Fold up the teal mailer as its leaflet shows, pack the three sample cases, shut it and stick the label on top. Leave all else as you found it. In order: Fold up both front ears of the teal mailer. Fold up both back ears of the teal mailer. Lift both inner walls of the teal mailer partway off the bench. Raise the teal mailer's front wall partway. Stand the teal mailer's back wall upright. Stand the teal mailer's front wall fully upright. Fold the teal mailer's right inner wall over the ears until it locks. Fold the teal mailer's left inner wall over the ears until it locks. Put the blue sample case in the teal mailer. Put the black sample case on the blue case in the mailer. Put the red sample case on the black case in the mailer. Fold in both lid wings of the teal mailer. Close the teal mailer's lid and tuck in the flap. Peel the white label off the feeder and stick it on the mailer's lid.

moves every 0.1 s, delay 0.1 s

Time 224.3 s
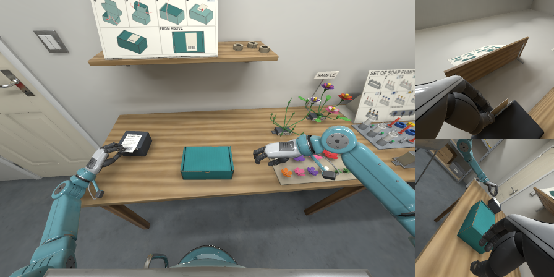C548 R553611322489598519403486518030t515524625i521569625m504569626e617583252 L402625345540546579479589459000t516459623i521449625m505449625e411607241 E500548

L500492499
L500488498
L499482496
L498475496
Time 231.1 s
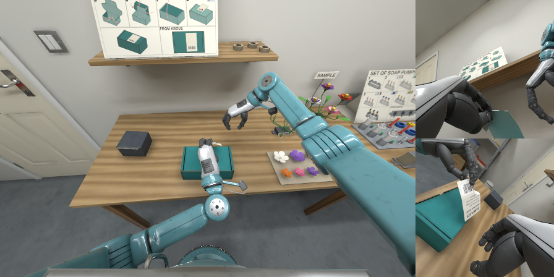C548 R529607366500600502400500502030t515524625i521569625m504569626e572564300 L501599334504537593542584465000t514455621i522450624m503453624e442610254 E500548

Le489484536
L500502500499498498500e496486528
L501506498500494492500e510495511
L503510496500491488500e521502496
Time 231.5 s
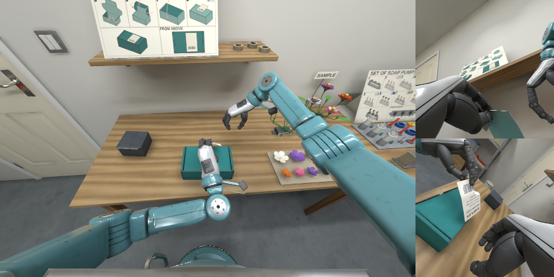C548 R529607366500600502400500502030t515524625i521569625m504569626e572564300 L501600334502537593547582467000t514455621i522450624m503453624e440605265 E500548

L503511495501490486500e526504490
L502509496501491488500
L501506497500495493500
hold
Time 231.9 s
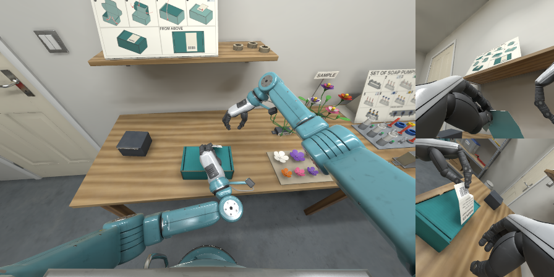C548 R529607366500600502400500502030t515524625i521569625m504569626e572564300 L502603332497536593563573474000t514455621i522450624m503453624e449606262 E500548

L500500500t505474486i497527482m502507496
hold
R499500499
R492501494 L501503501500499499500m499508494
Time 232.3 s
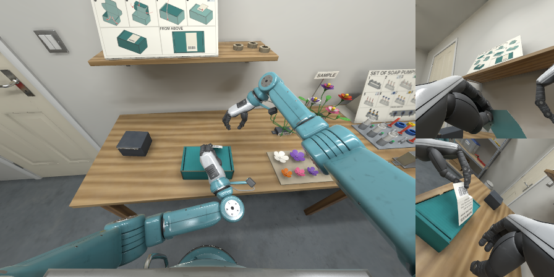C548 R529607365500600502400500502030t515524625i521569625m504569626e572564300 L502603332497536593563573474000t516456622i521450624m506452625e449606262 E500548

R482502487 L501506502500497498500e506497504
R476503483 L500509499e505497505
R475504482 L500510496499499499500e501498503
R475504481 L500512492497500500500i497528482m501507497e500501498
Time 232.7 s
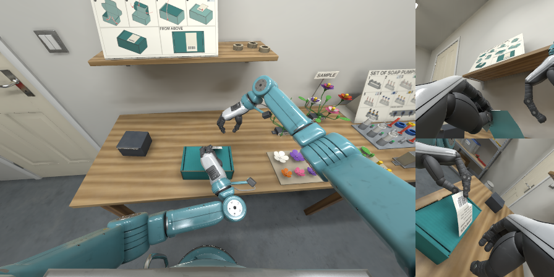C548 R520608359500600502400500502030t515524625i521569625m504569626e573570297 L502607332496536593565571475000t514456621i521450624m504453623e450605263 E500548

R475503481 L500513490496500500500
R475503482 L500513490496500500500
R475504483 L500512492496500500500
R479510486 L500512493496500500500
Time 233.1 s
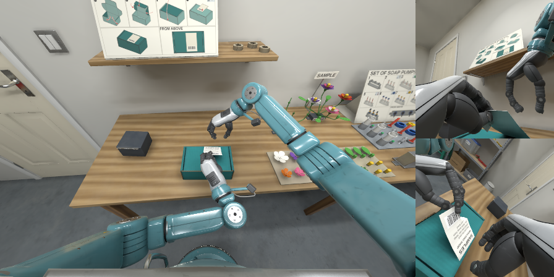C548 R510610352500600502400500502030t515524625i521569625m504569626e571575295 L502612328496541591565570471000t515456622i521451624m505453624e450606260 E500548

R484517489 L500512494496500500500
R487521492 L500512495496500500500
R489522493 L500512495497500500500t506474486m500508495
R492520495 L500508497498500500500
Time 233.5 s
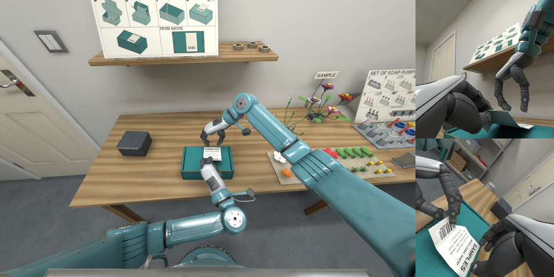C548 R504618348500600502400500502030t515524625i521569625m504569626e569580293 L502617325496546589566568468000t514456621i521451624m504453624e450608257 E500548

R497517498
R499515500 Li497528481m502505496
R500514500
R501512500
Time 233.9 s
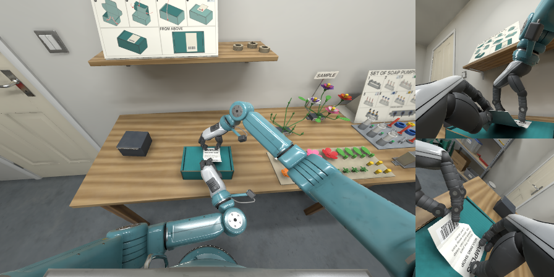C548 R503622348500600503400500502031t516523625i521569625m504568625e567582292 L502618326496546589566568468000t515455621i521450624m503453623e450608258 E500548

R502513500
Rt499502500
hold
Rt499503500m500502501
